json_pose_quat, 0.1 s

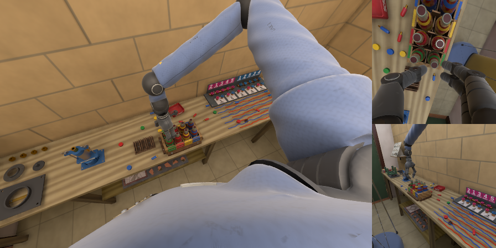R 528 -12 1025, -2 -1 -100, -95 -32 2, 32, tips 0 -28 177, 15 27 178, -15 27 178. Base. Head -15 57. Camera 125 -22 1725, 52 -14 -84, -26 -97 0
{"arm": {"position": [0.528, -0.012, 1.025], "rotation": [0.009, 0.813, -0.582, -0.006], "gripper": 0.032, "thumb": [0.000, -0.028, 0.177], "index": [0.015, 0.027, 0.178], "middle": [-0.015, 0.027, 0.178]}, "base": [0.000, 0.000, 0.000], "head": [-0.260, 0.994]}

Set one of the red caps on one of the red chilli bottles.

{"arm": {"gripper": 0.036, "thumb": [0.000, -0.031, 0.179], "index": [0.015, 0.030, 0.179], "middle": [-0.015, 0.030, 0.180]}}
